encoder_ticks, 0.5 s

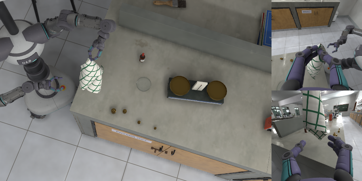R joints 62 30 100 124 1 22 -26, 300 98 1014, 34 94 0, 94 -34 0, 44, tips 0 -28 96, 8 27 97, -8 27 97. L joints 156 11 -47 51 67 -110 4, 350 271 1275, 41 -70 -59, -86 -50 0, 0, tips 0 6 96, 8 -3 97, -8 -2 97. Torso joints 309. Camera 897 75 2622, -22 22 -95, 47 88 9
2753,2393,3182,3458,2061,2294,1755,44,0,-28,96,8,27,97,-8,27,97,3826,2173,1509,2629,2812,793,2092,0,0,6,96,8,-3,97,-8,-2,97,309

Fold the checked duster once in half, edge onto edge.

2753,2393,3182,3458,2061,2294,1755,45,0,-28,97,8,28,97,-8,28,97,3826,2173,1509,2629,2812,793,2092,0,0,-1,93,8,3,94,-8,4,94,309
